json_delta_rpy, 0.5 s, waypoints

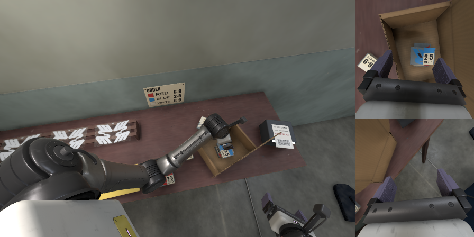R 456 -196 195, 64 22 -74, 33 -94 0, 94. L 546 101 114, 41 -25 -88, -52 -86 0, 94. Base. Camera 202 50 778, 31 37 -88, 77 -64 0

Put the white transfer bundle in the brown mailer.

{"right": {"position": {"x": -0.2, "y": 0.7, "z": 0.2}}, "left": {"position": {"x": 13.5, "y": 101.6, "z": -2.0}, "rotation": {"roll": -0.8, "pitch": -1.4, "yaw": -20.3}}, "base": {"forward": 0.0, "left": 0.1, "turn_left": 0.0}}
